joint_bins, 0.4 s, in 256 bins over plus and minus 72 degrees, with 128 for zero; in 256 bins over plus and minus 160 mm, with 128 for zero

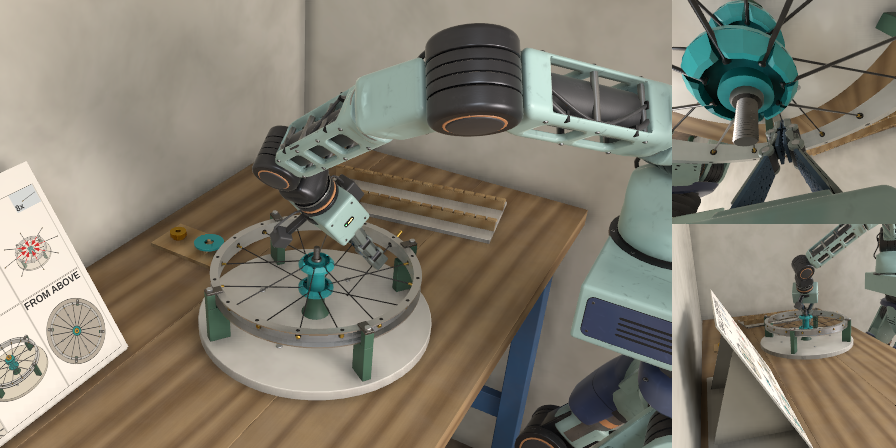R joints -61 68 -55 98 24 62 113, 437 36 74, -23 -57 -79, 92 -38 0, 0. Torso joints 358. Base. Camera -19 967 752, 42 -75 -51, -86 -51 3

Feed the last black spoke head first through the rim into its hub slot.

131 115 130 139 134 116 118 0 128 128 128 128
